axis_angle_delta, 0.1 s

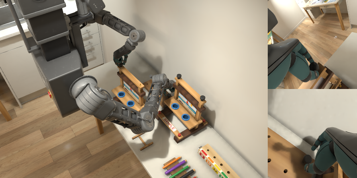R 615 -66 75, 0 1 -100, 100 7 0, 27, tips 15 18 124, 15 76 125, 6 43 74, -10 40 66. L 371 121 314, 0 0 -100, 94 -34 0, 12, tips 15 -29 124, 15 -66 125, 7 -45 63, -11 -43 55. Base. Camera -153 -947 1366, 34 59 -73, 85 -52 -3

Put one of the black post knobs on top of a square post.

right position: 0.0 0.0 -0.2; rotation: 0.20 -0.58 -0.79 0.1; gripper: 2.8; thumb: 0.0 0.0 0.0; index: 0.0 0.0 0.0; middle: 0.0 0.0 0.0; ring: 0.0 0.0 0.0
left rotation: 0.74 -0.34 0.58 0.1; gripper: 0.0; thumb: 0.1 -1.3 -0.4; index: 0.2 1.3 -0.4; middle: 0.0 0.0 0.0; ring: 0.0 0.0 0.0
base: 0.0 0.0 0.0
